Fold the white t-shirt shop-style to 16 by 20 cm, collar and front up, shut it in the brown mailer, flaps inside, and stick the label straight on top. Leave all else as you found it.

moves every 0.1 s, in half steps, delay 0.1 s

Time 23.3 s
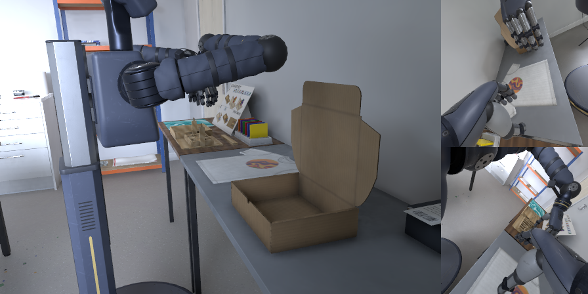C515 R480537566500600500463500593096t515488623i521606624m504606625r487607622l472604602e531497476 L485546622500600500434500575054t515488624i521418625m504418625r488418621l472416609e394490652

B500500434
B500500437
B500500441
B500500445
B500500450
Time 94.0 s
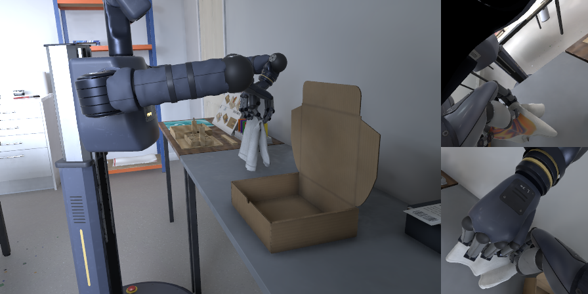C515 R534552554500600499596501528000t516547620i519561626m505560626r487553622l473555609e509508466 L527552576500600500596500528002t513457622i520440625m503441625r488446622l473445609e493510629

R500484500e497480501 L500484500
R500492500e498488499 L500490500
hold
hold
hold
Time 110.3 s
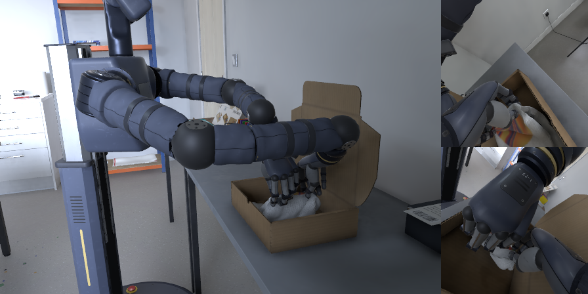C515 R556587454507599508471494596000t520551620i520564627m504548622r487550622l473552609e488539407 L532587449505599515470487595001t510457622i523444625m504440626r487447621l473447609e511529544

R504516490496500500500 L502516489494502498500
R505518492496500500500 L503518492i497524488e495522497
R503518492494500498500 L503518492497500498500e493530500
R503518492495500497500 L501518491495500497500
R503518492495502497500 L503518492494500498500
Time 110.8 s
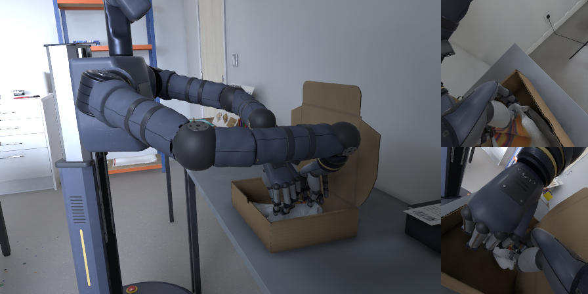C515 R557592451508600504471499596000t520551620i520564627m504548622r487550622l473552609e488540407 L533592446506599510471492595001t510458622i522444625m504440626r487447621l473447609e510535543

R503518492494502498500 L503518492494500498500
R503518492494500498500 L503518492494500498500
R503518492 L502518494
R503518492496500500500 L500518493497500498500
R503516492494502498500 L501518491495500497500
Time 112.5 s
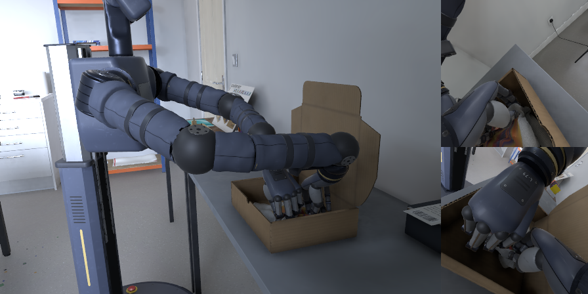C515 R557597449510599497472506596000t522550620i521564627m504549622r487550622l473552609e488541408 L533597444507600505472498596002t509458623i521444625m504440627r487446622l473447609e509539543

R495478511503500502500t495509496i499481494m500501501 L498478511t508482493i500512496m500509496
R497478512t495508497i499482495 L498476511504500500500t507483494i500511496
R497476512503500499500t495507497 L498476511t507484494i499510496l500501500
R495476511i499484495 L496476510503500502500t507484495m501508497
R496476510502500501500r500499500e500486496 L495476511503498502500t506485495i498509497r501502499
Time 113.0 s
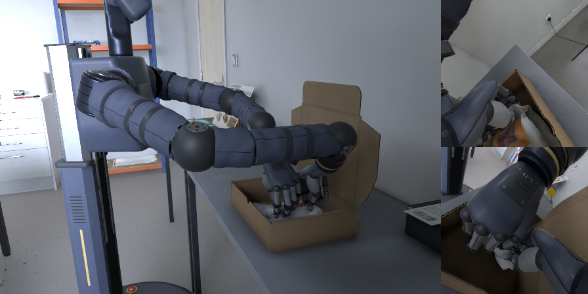C515 R556591452509600499472503596000t522548622i522562627m504550623r487550622l473552609e488539407 L533591447506599509472494596002t510460623i521444625m504440626r487447622l473447609e510535544

R498476511502500501500t495507497 L495476511
R497478512502500501500m500501501 L498476511503500499500
R497478512 L498476511504500500500t506485495r500502499
R497478512503500499500 L496478510
R495478511m500501500l500499500 L496478510502500501500
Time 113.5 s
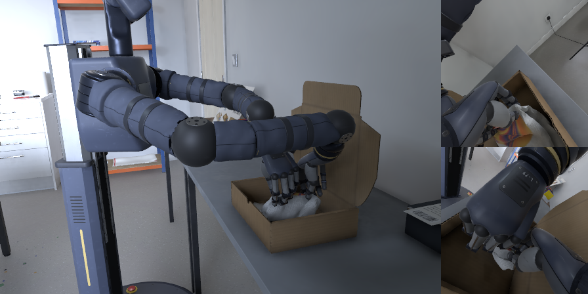C515 R555585455509600501472501596000t522548622i522562627m504550623r487549622l473552609e488537406 L532585450506599511471491595003t510460624i521444626m504441627r487447622l473448609e512532547

R497482508502500501500t495506498 L496480510502500501500
R498486506i499485495 L497486508502500501500t507485495i500508497
R500492504 L500494504
hold
hold
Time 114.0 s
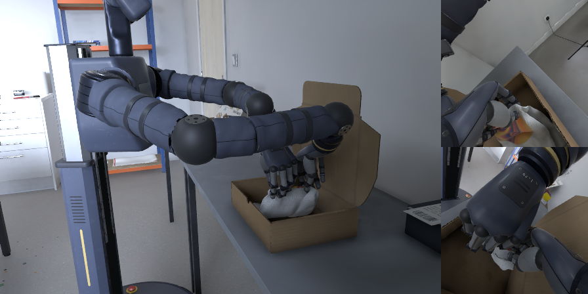C515 R555582456508600502472501596000t522548622i522562627m504550623r487549622l473551609e488536406 L531582451505599512471490595003t510460624i522444626m504441627r487447622l473448609e512530548

R498492506t495509496i499483494 L498490506t506483494i499510496
R495482511t496518491i498479492m500497499 L497482512t507474489i498514494m500510496r501503499e506484513
R494472517t497519490i498478491 L494474517t508473487i498515493m500511495
R493466522 L493468519t508473488
R492466523i500477491 L493464522r500504498
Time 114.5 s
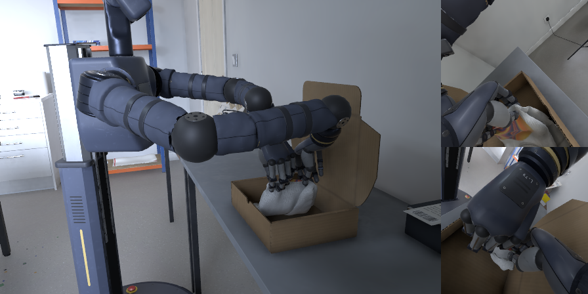C515 R554576460509600502472501596000t521549621i520563627m504549623r487549622l473551609e489534406 L530576455505599512471490595002t510459623i521444625m503441627r488447622l473448609e514526552

R491466522 L494464525
R491464522502498501500 L495464523
R493464522 L493466522
R492466523e504480500 L493466522e502466523
R492466523 L493466522e505462522
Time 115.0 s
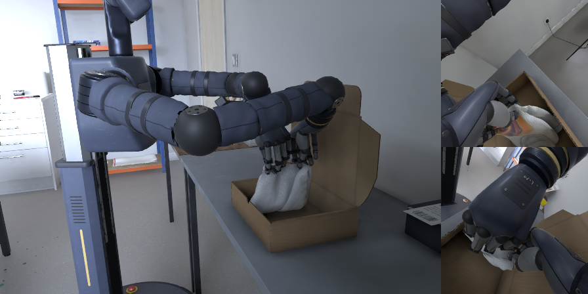C515 R552567466508600503471500596000t523549621i522562627m504548623r487549622l473551609e490530407 L529567461505599512471490595002t509459623i521444625m503441627r487447621l473448609e516520558

R491466522m500499499 L494466525
R491468525 L493468526
R492472528 L491470530
R491472530 L490472531498500499500
R490472531 L491474532
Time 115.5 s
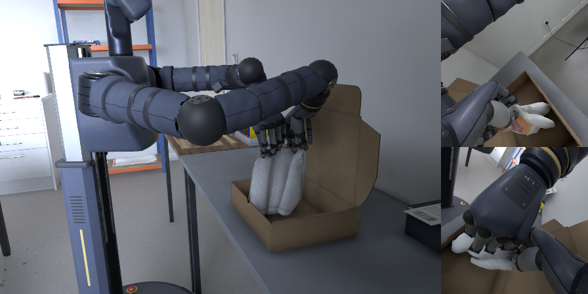C515 R549558473508600502472500596000t523549621i522562627m504548622r487549622l473551609e492527408 L526558468506599512471491595002t509459623i521444625m503441627r487447621l473448609e516515566

R489472533 L491472532498500499500
R491474532 L490472531497500501500
R491476532 L490476531497500501500
R489484536 L490484534498500499500
R488492537 L488492537498500499500
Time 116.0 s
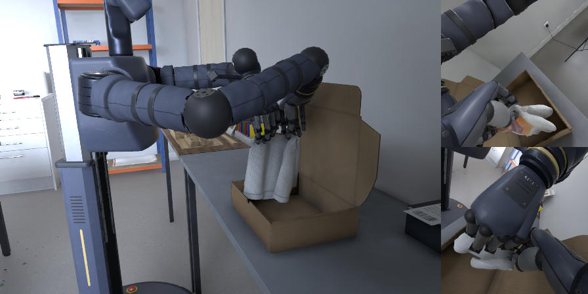C515 R547552483508600503471500596000t523549621i522562627m504548622r487549622l473551609e495524412 L524552477507599509471493596002t509459623i521444625m503441627r487447621l473448609e516513576

R488498537 L488498542497500501500
R489500540 L488500542496500500500
R488500542 L489500540
R486500541 L487500539498500499500e492500542
R487500539 L486500541497500501500e490500546
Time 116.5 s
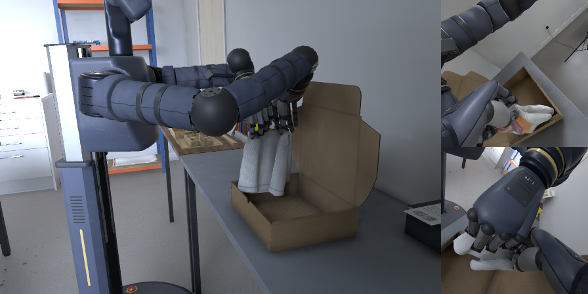C515 R543551494508600502472500596000t523549621i522562627m504548622r487549622l473551609e498525416 L521551489508600506471496596002t509459623i521444625m503441627r487447621l473448609e515514588

R487500539 L486500541497502501500e488502545
R488498542e509490515 L489500540497502498500
R489498540e508492514 L489498540497500498500
R487500539 L489500540
R489506540 L489504540499500502500
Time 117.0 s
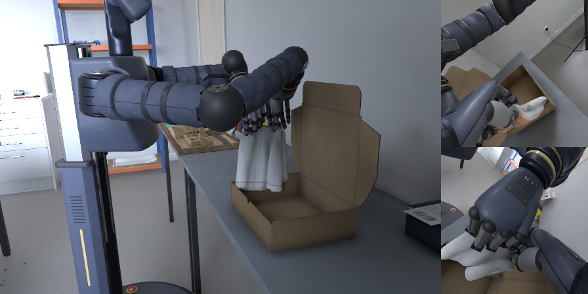C515 R540551505508600502472500596000t523549621i522562627m504548622r487549622l473551609e500524421 L517551500509600503472500596002t509459623i521444625m503441627r487447621l473448609e511515601

R491506540 L489506540
R491508540501500503500 L490508541499500502500
R489508540 L491508540500500504500
R489506540499500502500 L490508539
R489506540499500502500 L490508539
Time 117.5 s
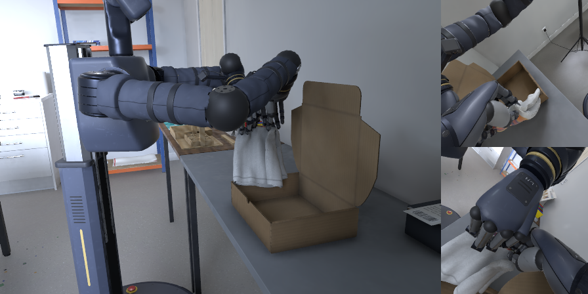C515 R537554516506600502471500596000t523549621i522562627m504548622r487549622l473551609e504525428 L515554511506600502472500596002t509459623i521444626m503440627r487447621l473448609e506518613

R493508538 L490508539499500502500
R494508532499500502500e508496521 L491506532
R494504525 L494504525501500503500
R495500511 L497502512
hold
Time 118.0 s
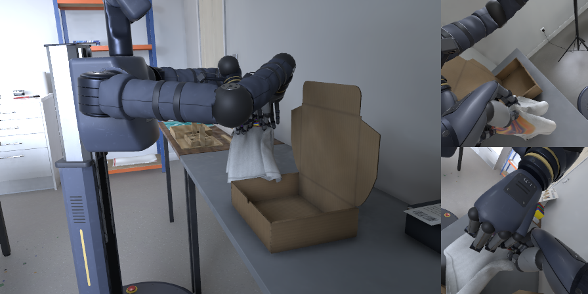C515 R536555524505600501472500596000t523549621i522562627m504548622r487549622l473551609e506524434 L513555519505600502472500596002t510459623i521444626m503440627r487448621l473448609e501520620

hold
hold
hold
hold
R500500500
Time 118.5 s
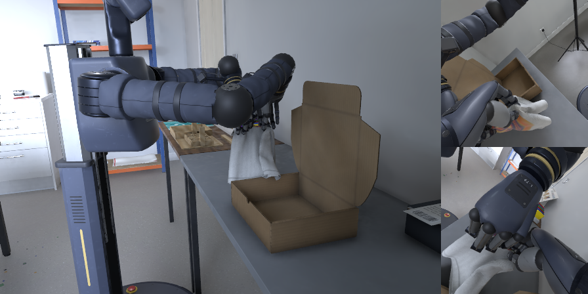C515 R535555524505600501472500596000t523549621i522562627m504548622r487549622l473551609e506524434 L513555519505600502472499596002t510459623i521444626m503440627r487448621l473448609e501520620

hold
hold
hold
hold
hold
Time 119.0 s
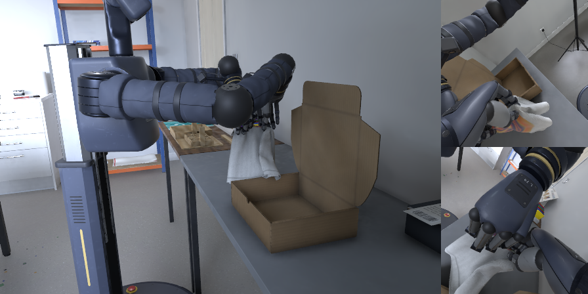C515 R536555524505600501472500596000t523549621i522562627m504548622r487549622l473551609e506524434 L513555519505600502472499596002t510459623i521444626m503440627r487448621l473448609e501520620

hold
hold
hold
hold
hold
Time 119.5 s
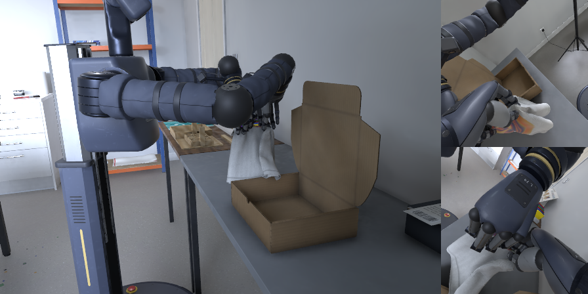C515 R536555524505600502472500596000t523549621i522562627m504548622r487549622l473551609e506524434 L513555519505600502472499596002t510459623i521444626m503440627r487448621l473448609e501520620

hold
hold
hold
hold
hold
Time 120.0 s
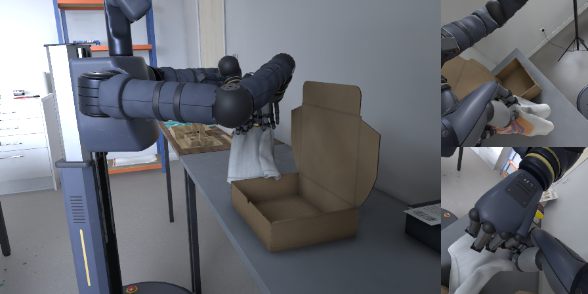C515 R536555524505600502472500596000t523549621i522563627m504548622r487549622l473551609e506524434 L513555519505600502472499596002t510459623i521444626m503440627r487448621l473448609e501520620

hold
hold
hold
hold
hold
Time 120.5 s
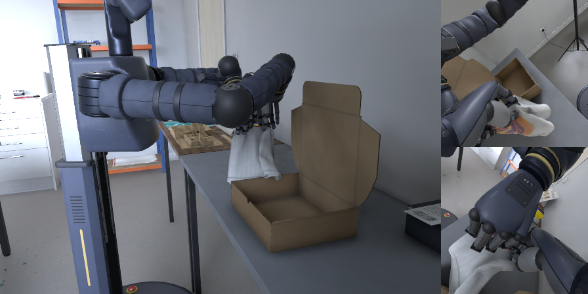C515 R536555524505600502472500596000t523549621i522563627m504548622r487549622l473551609e506524434 L513555519505600502472499596002t510459623i521444626m503440627r487448621l473448609e501520620

hold
hold
hold
hold
hold
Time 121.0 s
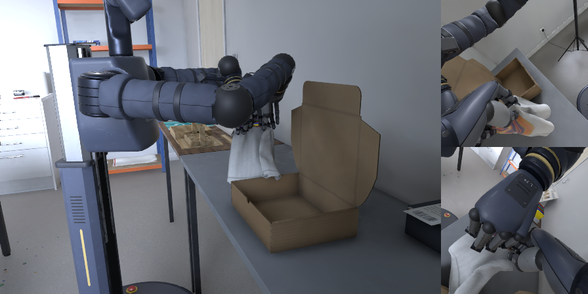C515 R536555524505600502472500596000t523549621i522563627m504548622r487549622l473551609e506524434 L513555519505600502472499596002t510459623i521444626m503440627r487448621l473448609e501520620

hold
hold
hold
hold
hold
R498504506 L498504506498500499500
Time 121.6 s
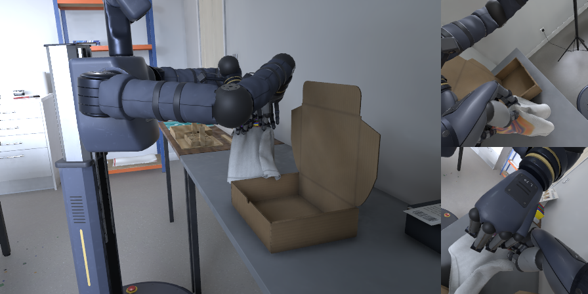C515 R536555524505600502472500596000t523549621i522563627m504548622r487549622l473551609e506524434 L513555519505600502472499596002t510459623i521444626m503440627r487448621l473448609e501520620

R497508512 L497508512
R494512520501500503500 L495512518496500500500
R495514523 L494514525
R494516525499502502500 L493516526496500500500
R492516523 L494516525494500501500
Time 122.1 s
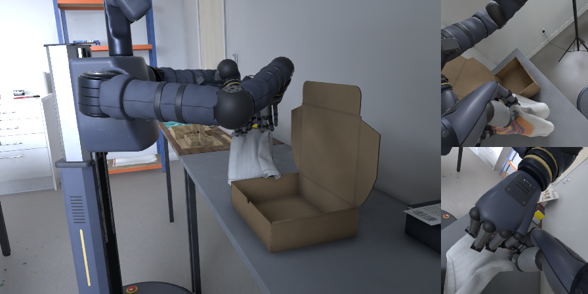C515 R535558528504600502472500596000t523549621i522563627m504548622r487549622l473551609e507526438 L512558523505600499472502596002t510459623i521444626m503440627r487448621l473448609e495523627

R494516525499500502500 L494516525
R496514526 L494514525497500501500
R496514526 L496514526497500501500
R493514526501500503500 L494512527497500501500
R493512526 L494514527497500501500
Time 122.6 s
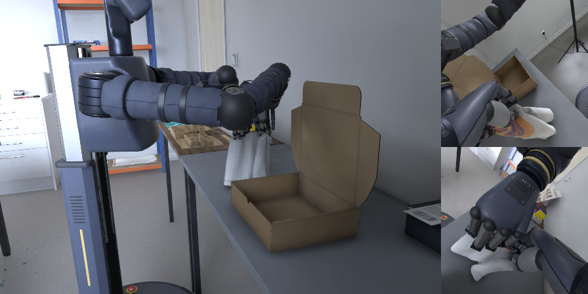C515 R533562535502600501472500596000t523549621i522563627m504548622r487549622l473551609e508528443 L510562530504600496472505596002t510459623i521444626m503440627r487448621l473448609e487525634

R496512526 L496512526496500502500
R496512526499500502500 L493514526
R496512526e503496521 L494514527497500501500
R494514527 L494512527497500501500
R494514527500500500500 L496512526497500501500
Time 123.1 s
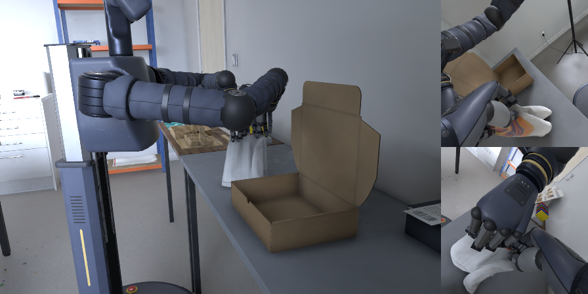C515 R532566542500600500472500596000t523549621i522563627m504548622r487549622l473551609e509529450 L509566538503600493472508596002t510459623i521444626m503440627r487448621l473448609e478526641

R494514525 L497516524497500501500
R496516521 L495518523497500501500
R496518521 L495518523497500501500
R495520523 L495520523496500500500
R495520523 L495520523
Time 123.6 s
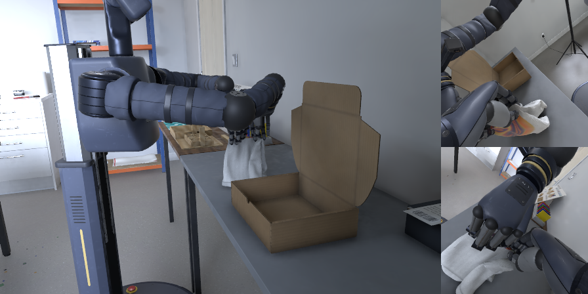C515 R530571549500600500472500596000t523549621i522563627m504548622r487549622l473551609e509531456 L508571544503599490472510595002t510459623i521444626m503440627r487448621l473448609e469527646

R496520521 L495520523498500499500
R496518521 L496520521498500499500
R496518521 L496520521498500499500
R496520521 L496520521497500498500
R493520522e502494520 L495520523
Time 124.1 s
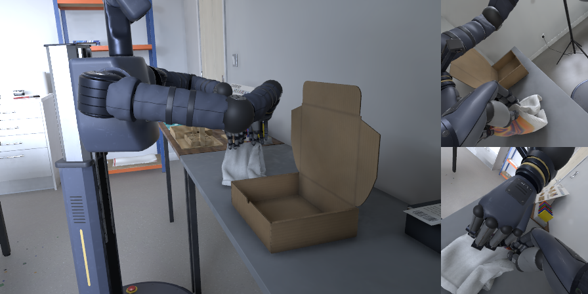C515 R529576555500600500472500596000t523549621i522563627m504548622r487549622l473551609e508534461 L507577550504599488472513595002t510459623i521444626m503440627r487448621l473448609e461526649

R496520521e503484518 L495520523497500501500
R496518521e500494519 L496520521497500501500
R496518521e497506519 L496520521498500499500
R496520521e498508522 L496520521498500499500
R496520521 L495520523496500500500
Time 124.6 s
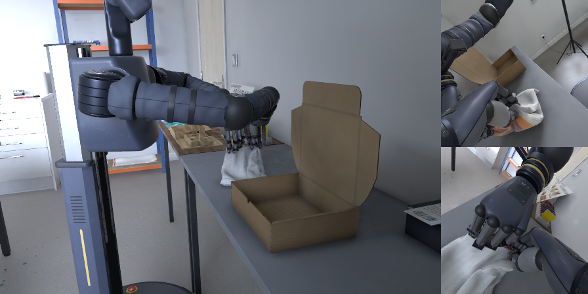C515 R528582562500600500472500596000t523549621i522563627m504548622r487549622l473551609e508533467 L505582556505599485472515595002t510459623i521444626m503440627r487448621l473448609e454524651

R494520520 L495520523
R494520520 L496520521497500498500
R496520521 L496520521497500498500
R496520521 L496520521496500500500
R496520521 L496522521
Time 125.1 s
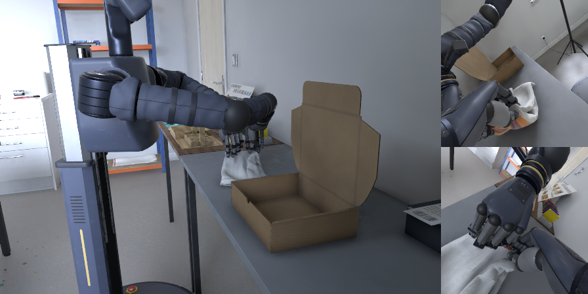C515 R527588567500600500472500596000t523549621i522563627m504548622r487549622l473551609e507536473 L504588562506598482473519594002t510459623i521444626m503440627r487448621l473448609e448523653

R496520521 L496522521496500500500
R496520521 L496520521
R494520520 L496520521497498498500
R494520520 L494520520
R495518523500500500500 L493520522498500499500
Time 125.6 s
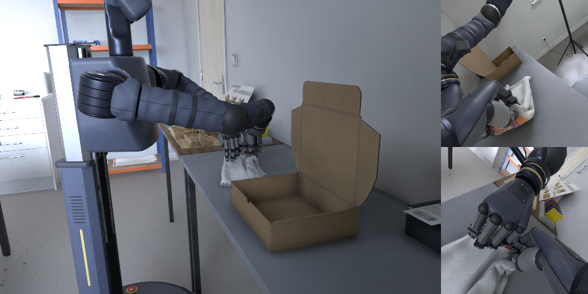C515 R526593573500600500472500596000t523549621i522563627m504548622r487549622l473551609e505539479 L503594568507597478472523593002t510459623i521444626m503440627r487448621l473448609e444521653

R495518523 L492518523496500500500
R492516523 L492516523496500500500
R492516523 L493516522
R494512517 L494514520498500499500
R494510513 L495510516
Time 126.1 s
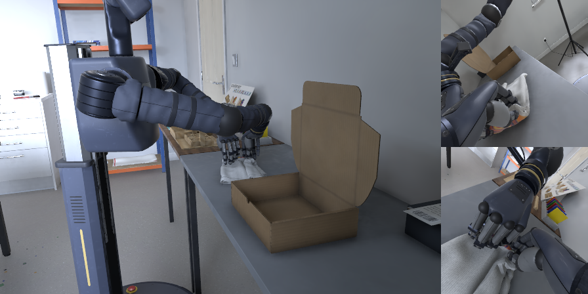C515 R524598580500600500472500596000t523549621i522563627m504548622r487549622l473551609e502541486 L501599574507597476473525593002t510459623i521444626m503440627r487448621l473448609e441520654

L497506508
hold
hold
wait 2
Rt496516492i498479492m500501500r500501500l500501500 Lt508476489i499515494m502510495r501502499l500499500
Rt494503498i498488496m500508502r500508501l499507501 Lt507489495i500505497m501503497r500495500l499493501
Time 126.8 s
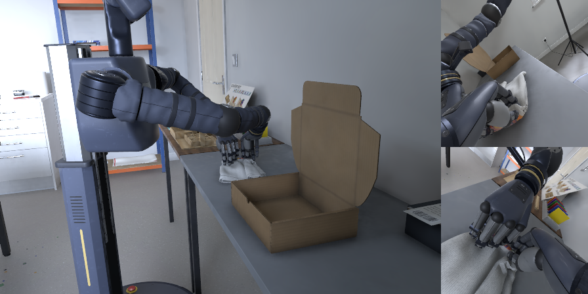C515 R524599581500600500472500596000t523549621i522563627m504548622r487550622l473551609e501542487 L501600576508597475473526593002t510459623i521444626m503440627r488447621l473447609e441519654

R500500500t493483502i499502498m500516503r500517500l499517501 Lt506509500i500492499m501494498r500491500l499484501
Rt493474503i499508498m500520503r500519500l500519500 Lt505518501i500486500m500490499r500487500l500486500
Rt495474503i500511499m500518502r500513499l501512499 Lt504520501i500486500m500490499r500489500l501488499
R500500500t497481501i500507500m500509501r500507500l501507499 Lt501513501m500494500r500490500l501493499
Rt498488500m500502500 Lt500504500i500498500
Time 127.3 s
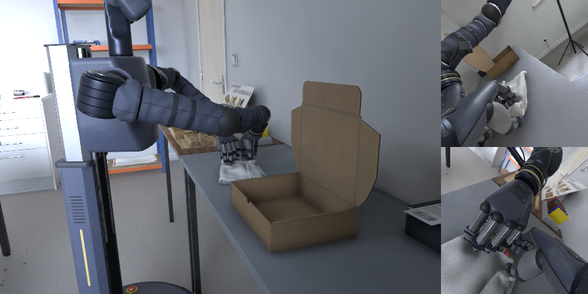C515 R524599581500600500472500596035t515521625i521571625m504572626r487571622l472572609e501542487 L501600576508597475473526593034t516478624i521428625m504429625r488431621l473428609e441519654

Rt500498500r500501500 Ll500498500
Rt501504500 Lm500501500
Rt501506500 Lt500499500
L499500502
L498500503
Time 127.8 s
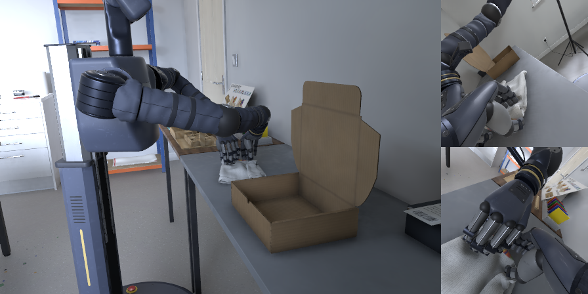C515 R524599581500600500472500596034t515522624i521571625m504571625r487572622l473573609e501542487 L501600576508597475473526593034t515478624i521429625m504429625r487428621l473426609e441519654

L498500503
R500498500 L498500506
L498500506
R500496500 L498500506
L498500506
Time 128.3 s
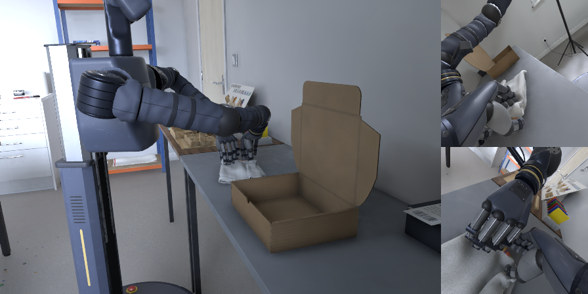C515 R524599581500600500472500596034t515523624i521571625m504571625r487572622l473573609e501542487 L501600578508597475473526593033t515477624i521429625m504429625r487428621l473426609e440519654

R500496500 L497500508
R500494500 L497498508
R498490499 L496496510
R499486497 L495494511
R502480497 L495492511
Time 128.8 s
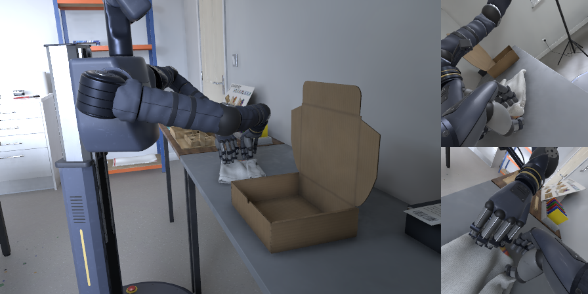C515 R524596581500600500472500596034t515523624i521571625m504571625r487572622l473573609e502541487 L500599580508597475473526593034t515477624i521429625m504429625r487428621l473426609e438517654

R502472494e509478489 L497488512
R504462490 L498480511
R505456484 L498468506
R505450477 L498454503
R506456475 L499454502
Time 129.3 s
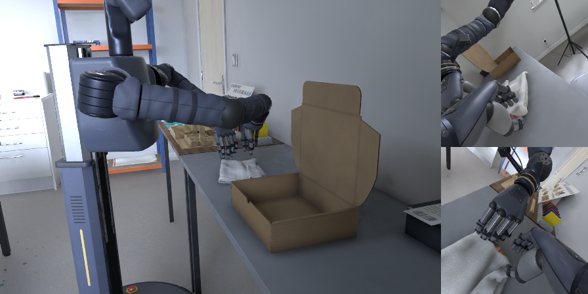C515 R525586577500600500472500596034t515523624i521571625m504571625r487572622l473574609e505534482 L499592583508597475473526593033t515477624i521429625m504429625r487428621l473426609e433513654

R504476486 L498474499
hold
hold
hold
hold
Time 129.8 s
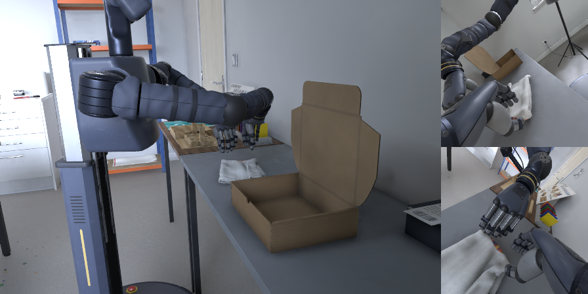C515 R525583576500600500472500596034t515523624i521571625m504571625r487572622l473574609e506533480 L499588583508597475473526593033t515477624i521429625m504429625r487428621l473426609e432512654

L499500497
hold
hold
R499496483 L504492500
R497490460 L510484499503500502500
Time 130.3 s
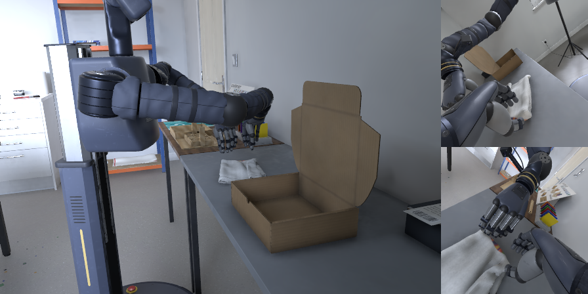C515 R525583575500600500472500596034t515523624i521571625m504571625r487572622l473574609e506533479 L499588583508597475473526593033t515477624i521429625m504429625r487428621l473426609e432512654

R498486440 L514480500508500503500
R498484428e514488426 L517476499510502504500
R496482424 L519474500510502504500
R493482425 L519474503511500502500
R490486427 L526474504511500502500
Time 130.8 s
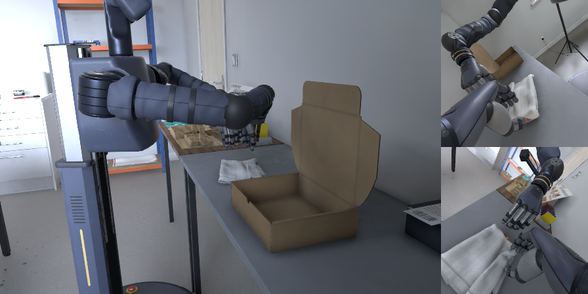C515 R524578556501600500472500596034t515523624i521571625m504571625r487572622l473574609e509531458 L504582584505599484473517595033t515477624i521429625m504429625r487428621l473426609e434513654

R482488432 L536474504510500504500
R466494438 L552478507511500505500
R454498442e491492435 L568480512514500504500
R450500445 L574480514515500502500
R451500447 L573482511514500504500
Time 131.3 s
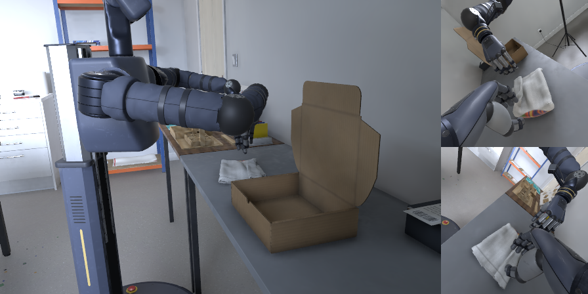C515 R514576538501600500472500596034t515523624i521571625m504571625r487572622l473574609e506530439 L519575587501600495472505596033t515477624i521429625m504429625r487428621l473426609e448521653

R458502462 L572488498511500502500e572522484
R468500475 L575496483
R476500482 L574498476
R479500484 L570500476
R481500488 L558500480
